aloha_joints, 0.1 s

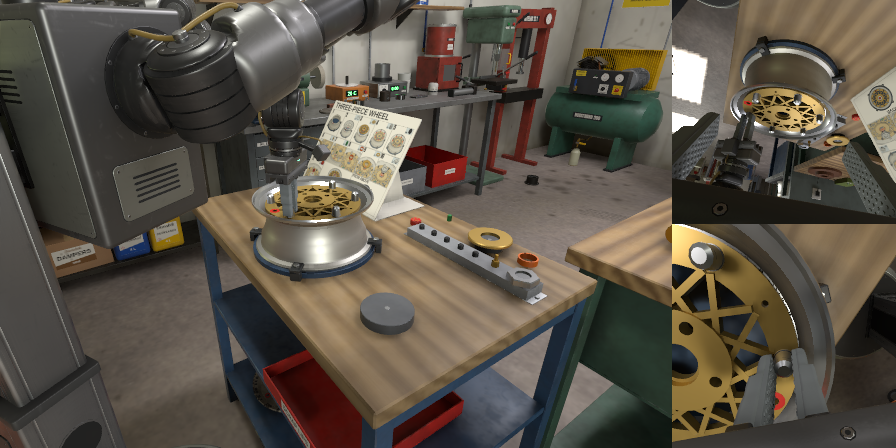R joints 114 19 -123 138 -57 -2 102, 363 -168 139, 1 0 -100, -98 -18 -1, 16. L joints 104 32 -92 89 -66 41 51, 535 109 306, -21 -60 -77, 94 -33 0, 110. Torso joints 795. Base. Camera -295 -621 477, 80 42 -43, 46 -89 -1
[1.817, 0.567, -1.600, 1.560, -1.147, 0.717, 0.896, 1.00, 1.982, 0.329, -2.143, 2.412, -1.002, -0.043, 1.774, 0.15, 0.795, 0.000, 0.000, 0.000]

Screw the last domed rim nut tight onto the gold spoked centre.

[1.818, 0.568, -1.600, 1.561, -1.147, 0.717, 0.896, 1.00, 1.986, 0.318, -2.153, 2.409, -0.991, -0.045, 2.301, 0.00, 0.795, 0.000, 0.000, 0.000]
